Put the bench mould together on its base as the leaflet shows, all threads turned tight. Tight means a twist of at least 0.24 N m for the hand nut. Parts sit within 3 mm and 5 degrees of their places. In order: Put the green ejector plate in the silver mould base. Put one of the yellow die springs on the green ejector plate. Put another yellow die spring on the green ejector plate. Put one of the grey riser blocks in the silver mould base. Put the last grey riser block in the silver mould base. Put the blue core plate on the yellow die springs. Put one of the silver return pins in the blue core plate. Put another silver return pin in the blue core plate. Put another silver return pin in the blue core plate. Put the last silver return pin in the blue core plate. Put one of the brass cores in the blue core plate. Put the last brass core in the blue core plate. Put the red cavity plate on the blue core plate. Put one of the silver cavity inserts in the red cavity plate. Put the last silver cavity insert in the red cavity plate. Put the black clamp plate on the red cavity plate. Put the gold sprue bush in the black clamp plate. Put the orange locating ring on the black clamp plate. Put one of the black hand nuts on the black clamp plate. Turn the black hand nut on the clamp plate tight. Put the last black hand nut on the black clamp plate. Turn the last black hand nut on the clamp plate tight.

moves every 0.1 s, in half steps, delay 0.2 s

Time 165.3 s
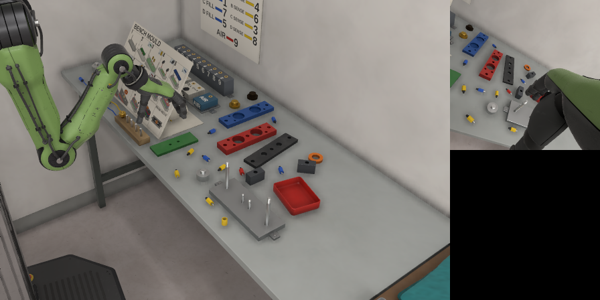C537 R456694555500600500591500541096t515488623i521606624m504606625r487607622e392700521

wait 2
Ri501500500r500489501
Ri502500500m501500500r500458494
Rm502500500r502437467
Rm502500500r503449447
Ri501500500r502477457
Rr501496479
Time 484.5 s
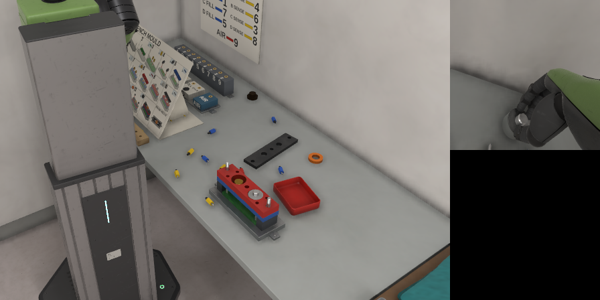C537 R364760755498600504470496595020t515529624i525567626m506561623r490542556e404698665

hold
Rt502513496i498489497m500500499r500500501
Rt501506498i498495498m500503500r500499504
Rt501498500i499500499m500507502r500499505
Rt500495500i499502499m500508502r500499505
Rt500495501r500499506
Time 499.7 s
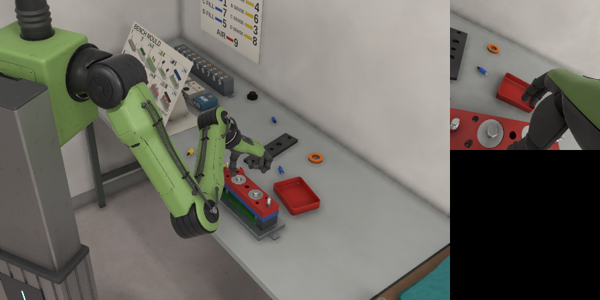C537 R521731541502600502598498519071t515504624i524590626m507590625r490540566e487700464

R531500476498536500500
R529502479500536500500
R529502479500534500500
R531502476498534498500
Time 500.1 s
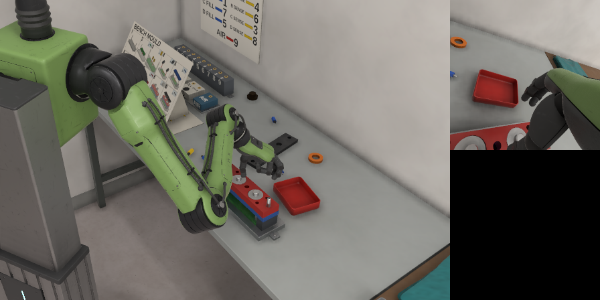C537 R528731536501600501600499492071t515504624i524590626m507590625r490540566e490699466

R531504476498536498500
R531506478500536498500
R535510476500536496500
R537512474500534496500
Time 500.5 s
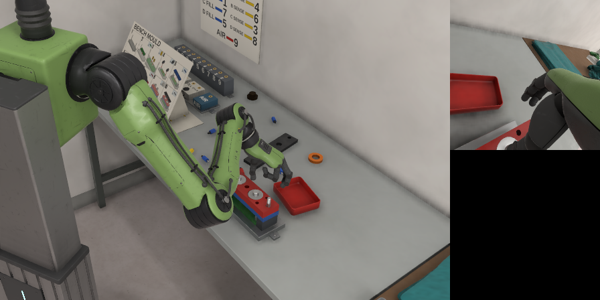C537 R535733531502600500593498462071t515504624i524590626m507590625r490540566e493698469

R539514472500534494500
R539518472500534494500
R539522472500536494500
R535524474500536496500
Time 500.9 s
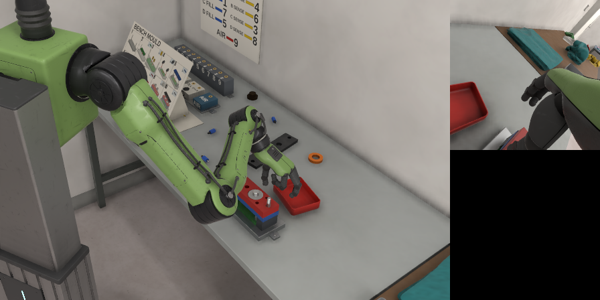C537 R543736526505600499581495442071t515504624i524590626m507590625r490540566e496696472

R531526478500534496500
R527530481500534498500
R523530483500534500500
R515528487498530502500
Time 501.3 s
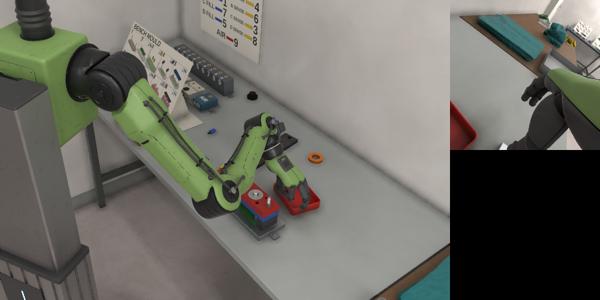C537 R551742521507600498560494420071t515504624i524590626m507590625r490540566e497696477

R510526494498524502500
R504522496498520502500
R500514498498512502500
hold
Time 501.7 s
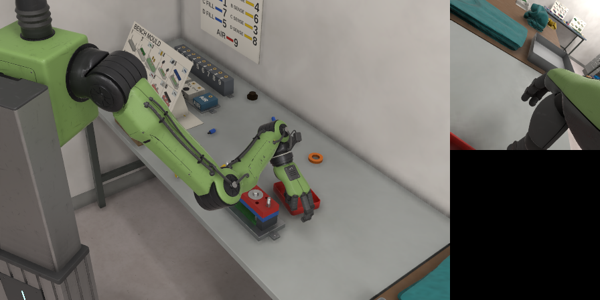C537 R553748519505600496545494411071t515504624i524590626m507590625r490540566e497697484

R500500500500500500500
R500500500500500500500
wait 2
B504500504
B514500516
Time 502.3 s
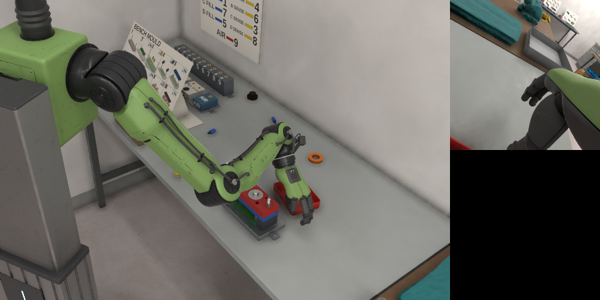C537 R553749519504600495542494409071t515504624i524590626m507590625r490540566e497697485

B528501533
B541502549
R502502512 B550503560
R500500508 B555503564
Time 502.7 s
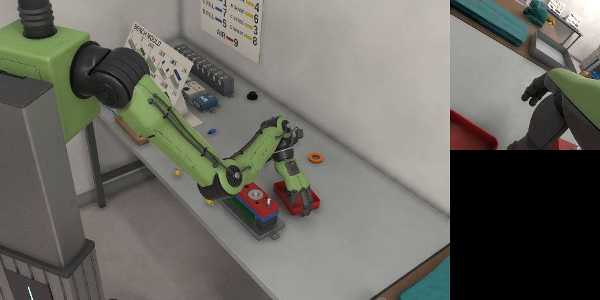C537 R554749543504600496550494414071t515504624i524590626m507590625r490540566e502697504

B555503563
B551503559
B542502550
B530501536
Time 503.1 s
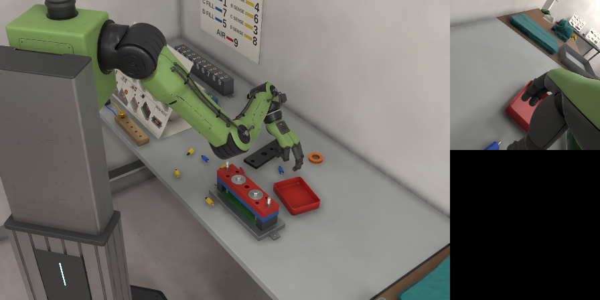C537 R550749589505600496564494423071t515504624i524590626m507590625r490540566e505697546

B515501518
R500498492
R501498490
hold
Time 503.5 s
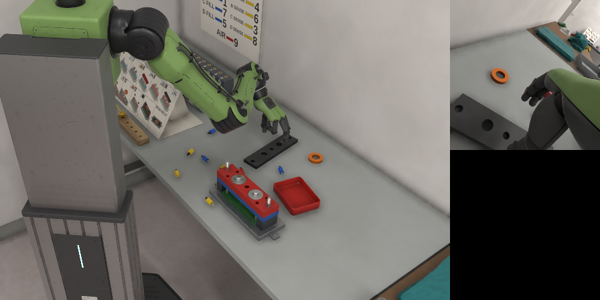C537 R545749613505600496571494430071t515504624i524590626m507590625r490540566e504697561

hold
hold
hold
hold
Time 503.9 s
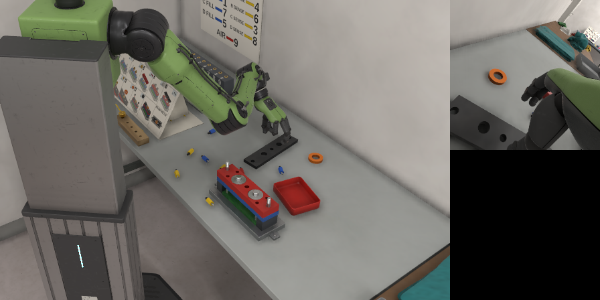C537 R545749612505600497571494429071t515504624i524590626m507590625r490540566e504697560

hold
hold
hold
R496504507501500503500
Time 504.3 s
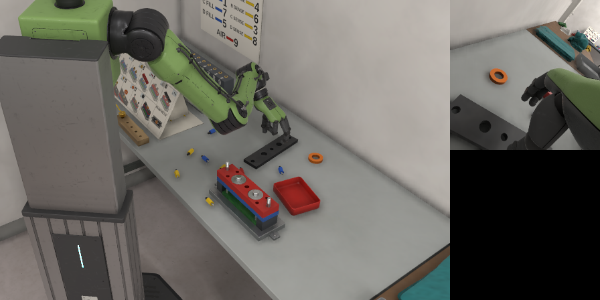C537 R545749612505600497571494430071t515504624i524590626m507590625r490540566e504697560

R493506510503498503500
R495512509
R496516505501500503500
R499512504
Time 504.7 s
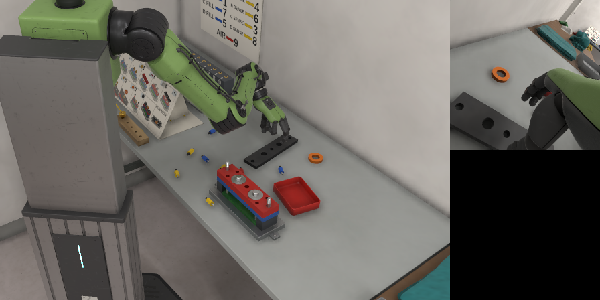C537 R544750613504600498571496430071t515504624i524590626m507590625r490540566e503697561

hold
hold
hold
hold
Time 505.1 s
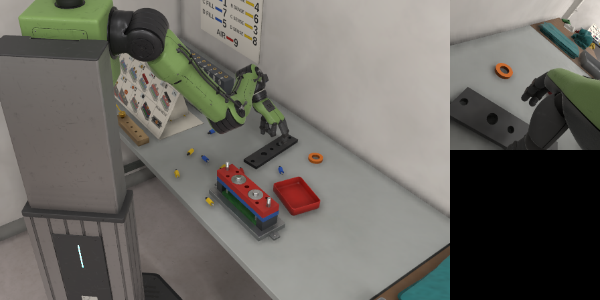C537 R543752614503600498571497430071t515504624i524590626m507590625r490540566e502698562

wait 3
R500504500
R500514500e501514498
R500524500e501526498
R500522500e501526498
hold
